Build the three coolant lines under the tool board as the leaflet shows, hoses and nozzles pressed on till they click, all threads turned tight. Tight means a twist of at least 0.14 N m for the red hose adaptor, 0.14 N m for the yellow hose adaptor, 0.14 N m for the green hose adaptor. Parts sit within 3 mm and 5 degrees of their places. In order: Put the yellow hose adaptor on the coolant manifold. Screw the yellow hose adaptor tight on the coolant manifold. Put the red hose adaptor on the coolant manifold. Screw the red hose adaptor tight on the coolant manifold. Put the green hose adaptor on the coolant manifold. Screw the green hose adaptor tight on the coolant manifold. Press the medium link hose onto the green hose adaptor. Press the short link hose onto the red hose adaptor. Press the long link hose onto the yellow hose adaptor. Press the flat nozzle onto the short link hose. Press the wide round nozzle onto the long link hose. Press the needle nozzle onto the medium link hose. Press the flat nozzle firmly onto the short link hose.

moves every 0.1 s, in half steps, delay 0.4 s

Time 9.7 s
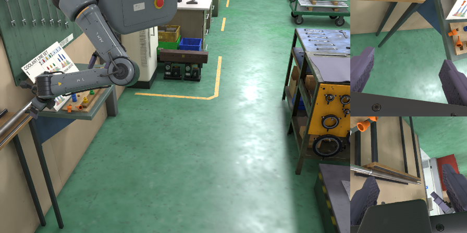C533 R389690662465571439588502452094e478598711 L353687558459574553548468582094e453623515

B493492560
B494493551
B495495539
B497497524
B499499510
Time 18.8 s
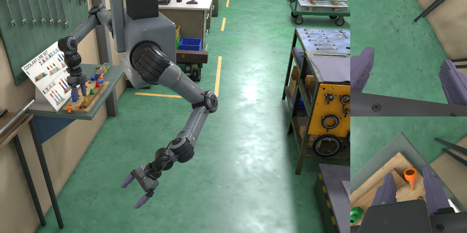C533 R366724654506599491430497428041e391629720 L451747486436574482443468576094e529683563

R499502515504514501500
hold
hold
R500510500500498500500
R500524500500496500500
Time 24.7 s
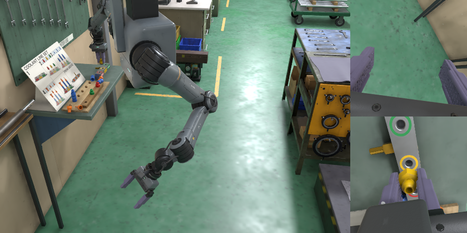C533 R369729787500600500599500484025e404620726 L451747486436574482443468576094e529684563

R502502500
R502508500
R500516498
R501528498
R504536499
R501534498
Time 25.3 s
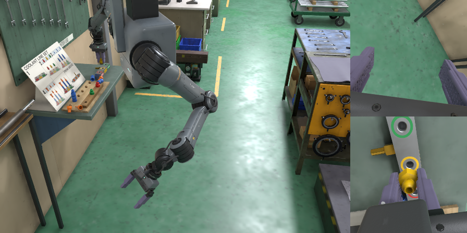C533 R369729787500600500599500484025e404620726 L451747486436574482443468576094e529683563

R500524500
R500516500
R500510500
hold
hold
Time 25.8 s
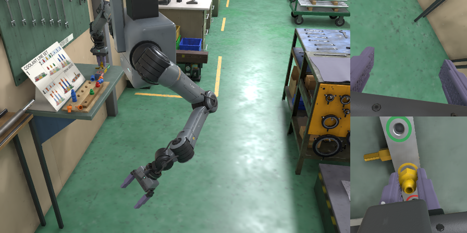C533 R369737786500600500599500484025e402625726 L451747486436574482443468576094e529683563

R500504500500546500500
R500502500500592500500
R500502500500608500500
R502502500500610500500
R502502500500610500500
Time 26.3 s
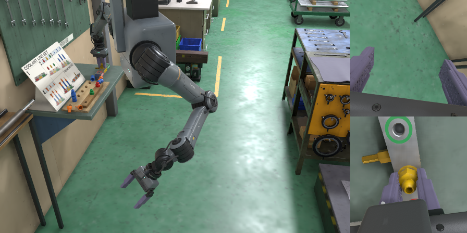C533 R369738786500600500595500470025e402627725 L451747486436574482443468576094e529683563

R502502500500608500500
R502502500500608500500
R502502500500608500500
R502502500500608500500
R502502500500608500500
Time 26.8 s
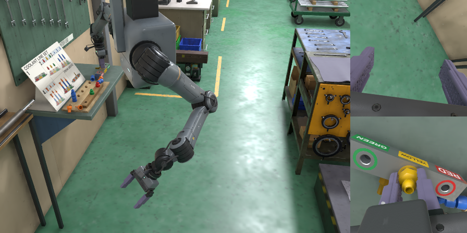C533 R369738786500600500532500405025e402627726 L451747486436574482443468576094e529683563

R502502500500608500500
R501502498500608500500
R501502498500608500500
R501502498498608500500
R501502498498608500500
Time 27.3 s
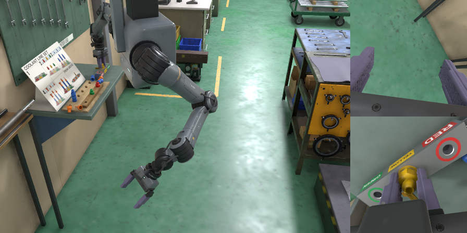C533 R369739787500600500434500425025e402627726 L451747486436574482443468576094e529683563

R501502498500608500500
R501502498500610500500
R500502498498608500500
R500502498498608500500
R500502498498608500500
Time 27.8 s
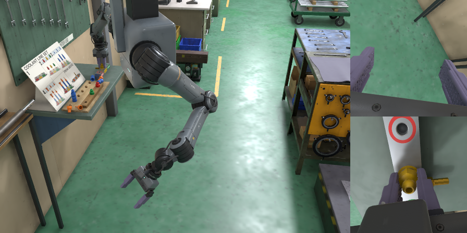C533 R369739787499600500402499520025e403628726 L451747486436574482443468576094e529683563

R500502498498608500500
R500502498500608500500
R500502498500608500500
R500502500498608500500
R500502500498608500500
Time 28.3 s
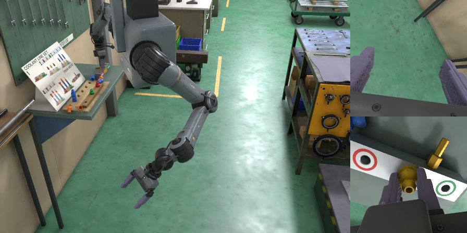C533 R369739787500600500469500595025e403628726 L451747486436574482443468576094e529683563

R500502500500608500500
R500500500500608500500
R500500500500600500500
R500500500500562500500
R500500500500522500500
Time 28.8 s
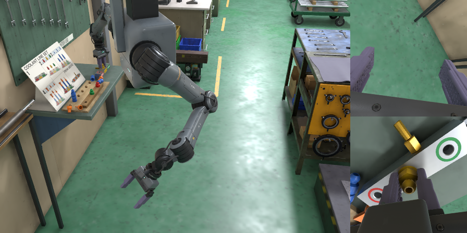C533 R369739786500600500567500575025e403628726 L451747486436574482443468576094e529683563

hold
hold
R500500500500500500511
hold
hold
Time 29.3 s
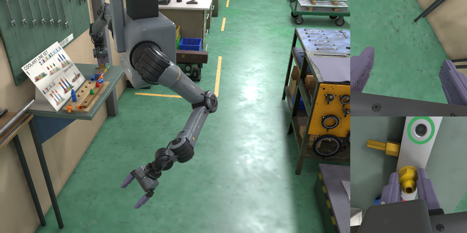C533 R369739786500600500597500524025e403628726 L451747486436574482443468576094e529683563

hold
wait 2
R500500500500492500500
R500500500500450500500
R500502500500408500500
R500502500500392500500
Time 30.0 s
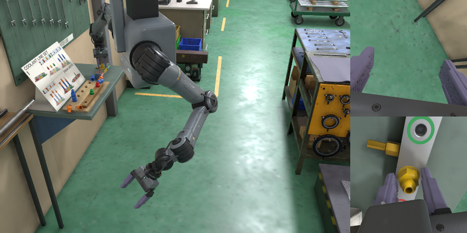C533 R369739786500600500597500524036e403628726 L451747486436574482443468576094e529683563

R500500500500388500500
R500498500500388500500
R500500500500388500500
R500500500500388500500
R500500500500386500500
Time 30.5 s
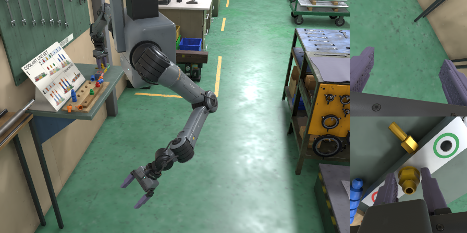C533 R369739786500600500559500581036e403628726 L451747486436574482443468576094e529683563

R500500500500388500500
R500500500500388500500
R500500500500388502500
R500500500500388502500
R500500500502386500500
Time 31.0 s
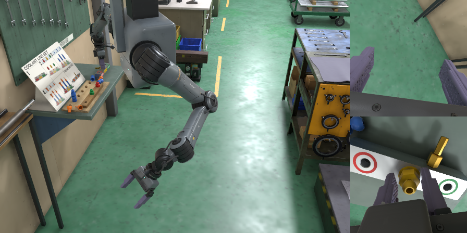C533 R369739786500600500455500589036e402628726 L451747486436574482443468576094e529683563

R500500500502388500500
R500500500500388500500
R500500500500388500500
R500500500500388500500
R500500500500388500500
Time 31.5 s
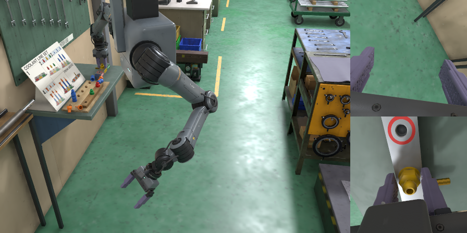C533 R369739786500600500400500501036e402627726 L451747486436574482443468576094e529683563

R500500500500388500500
R500500500500386500500
R500500500500388500500
R500500500500388500500
R500500500500388500500
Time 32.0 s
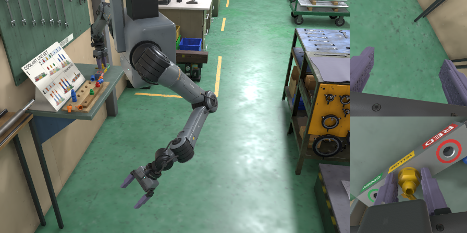C533 R369739786500600500452500412036e402627725 L451747486436574482443468576094e529683563

R500500500500396500486
R500498500500436500500
R500498500500478500500
R498500500
hold
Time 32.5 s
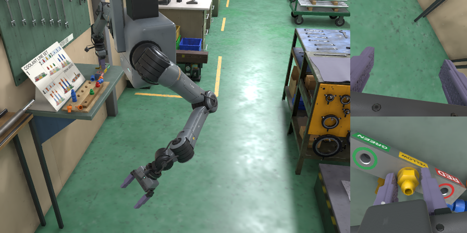C533 R369739786500600500555500417036e401626725 L451747486436574482443468576094e529683563

hold
R502500500500508500500
R502500500498550500500
R502500500498594500500
R502500500500612500500
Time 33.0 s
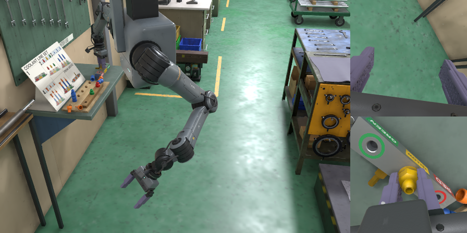C533 R369739786500600500570500429025e401626725 L451747486436574482443468576094e529683563

R502500500500616498500
R502500500500616498500
R502500500500616500500
R502500500500616500500
R502500500500616500500
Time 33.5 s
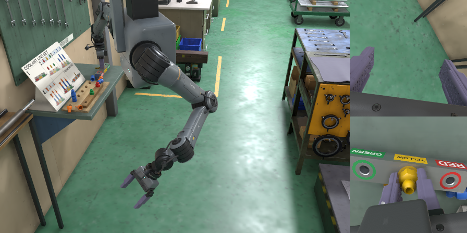C533 R369739787500600500495500400025e401626725 L451747486436574482443468576094e529683563

R501500498498614500500
R501500498498614500500
R501500498498616499500
R501500498498616499500
R501500498500616500500
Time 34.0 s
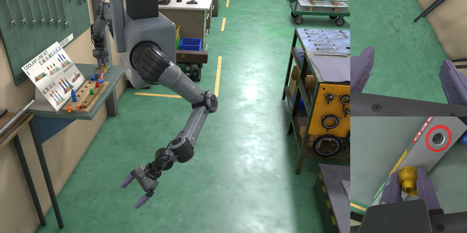C533 R369739787499600500408499460025e402627725 L451747486436574482443468576094e529683563

R500500498500616500500
R500500498498616500500
R500500498498614500500
R500500500498616500500
R500500500498616500500
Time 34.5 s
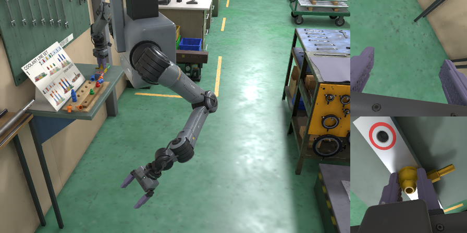C533 R369739787500600500418499557025e402627726 L451747486436574482443468576094e529683563

R500500500500614500500
R500500500500608500500
R500500500498566500500
R500500500500522500500
hold
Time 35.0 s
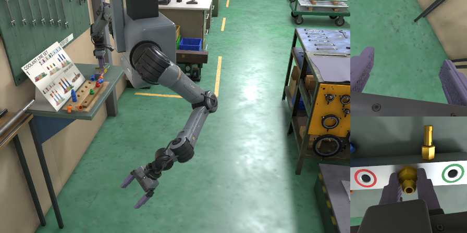C533 R369739787500600500515500599025e402627726 L451747486436574482443468576094e529683563

hold
R500500500500500500511
hold
hold
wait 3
R500500500500492500500
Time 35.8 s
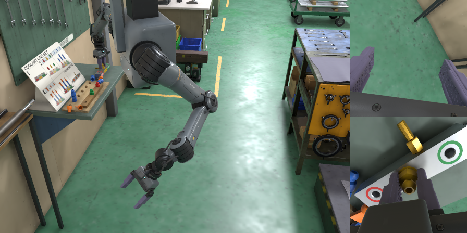C533 R369739786500600500553500585025e402628726 L451747486436574482443468576094e529683563

R500500500500452500500
R500500500500412500500
R500500500500396500500
R500500500500394500500
R500500500500392500500
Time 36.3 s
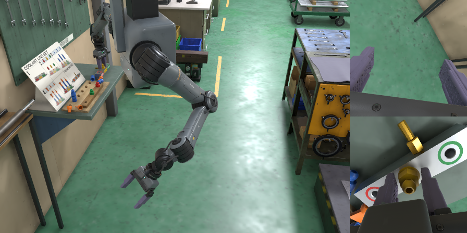C533 R369739786500600500551500586036e402628726 L451747486436574482443468576094e529683563

R500500500500392500500
R500500500500392500500
R500500500500392500500
R500500500500392500500
R500500500500392500500
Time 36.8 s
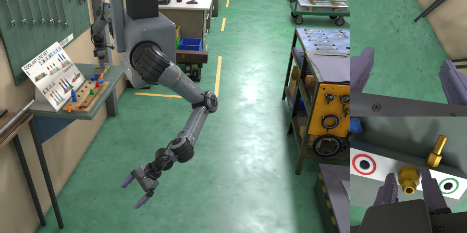C533 R369739787500600500459500591036e402627725 L451747486436574482443468576094e529683563

R500500500500392502500
R500500500500392502500
R498500500502392500500
R500500500500392500500
R500500498500392500500
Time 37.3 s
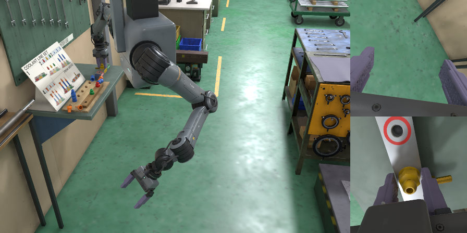C533 R369739786500600499400500510036e401627725 L451747486436574482443468576094e529683563

R500500500500392500500
R500500500500394500500
R500500500500394500500
R500500500500392500500
R500500500500398500486
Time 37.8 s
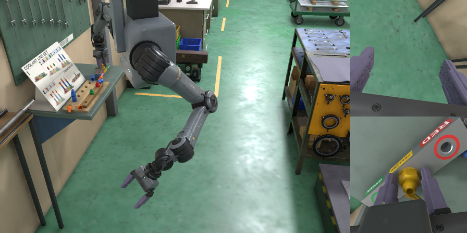C533 R369739786500600500442500418036e401626725 L451747486436574482443468576094e529683563

R500500500500438500500
hold
hold
hold
hold
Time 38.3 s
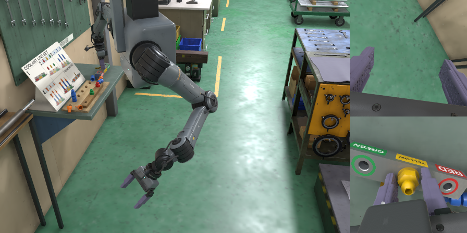C533 R369739786500600500540500408036e400626725 L451747486436574482443468576094e529683563

R500500500498508500500
R500500500498546500500
R500500500500586500500
R500500500500604500500
R500500500500606500500
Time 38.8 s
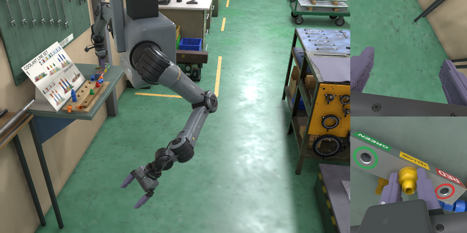C533 R369739787500600500546500411025e400626725 L451747486436574482443468576094e529683563

R500500500500606500500
R500500500500608500500
R500500500500608500500
R500500500500606500500
R500500500500606500500
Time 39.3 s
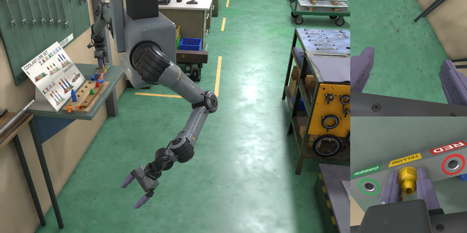C533 R369739787500600500464500407025e401626725 L451747486436574482443468576094e529683563

R500500500500608500500
R500500500498608500500
R500500500498608500500
R500500500500608500500
R500500500500606500500
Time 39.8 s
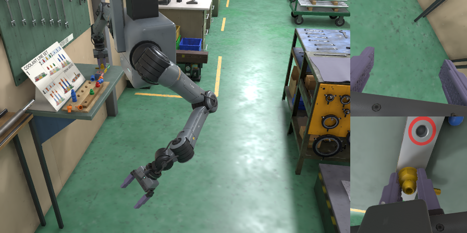C533 R369739787500600500401500484025e401627725 L451747486436574482443468576094e529683563

R500500500500606500500
R500500500500606498500
R500500500498608500500
R500500500500608500500
R500500500500606500500
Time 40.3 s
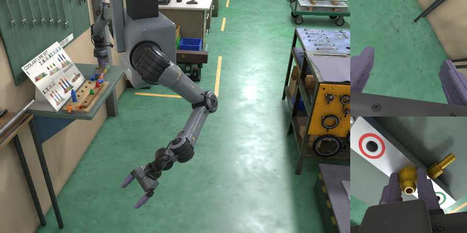C533 R369739787499600500436500577025e402627725 L451747486436574482443468576094e529683563

R500500500500606500500
R500500500500608500500
R500500500498608500500
R500500500498606500500
R500500500500598500500
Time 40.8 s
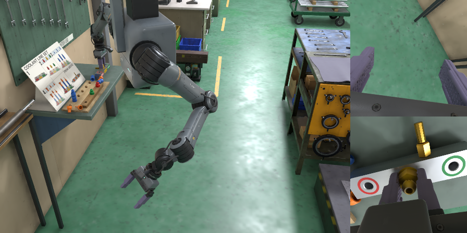C533 R369739787500600500534500594025e402627725 L451747486436574482443468576094e529683563

R500500500500562500500
hold
hold
hold
R500500500500500500511
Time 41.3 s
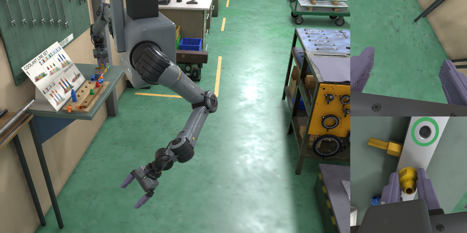C533 R369739787500600500597500526025e402628725 L451747486436574482443468576094e529683563

hold
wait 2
R500500500500474500500
R500500500500430500500
R500500500500402500500
R500500498500394500500
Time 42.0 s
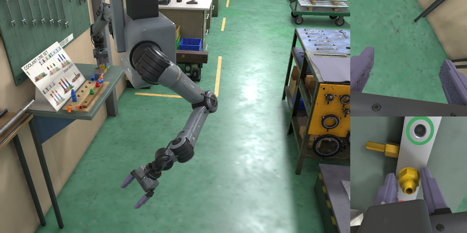C533 R369739787500600500597500522036e402628725 L451747486436574482443468576094e529683563

R502500500500392500500
R502500500500392500500
R500500500500392500500
R498500500500392502500
R498500500500392502500
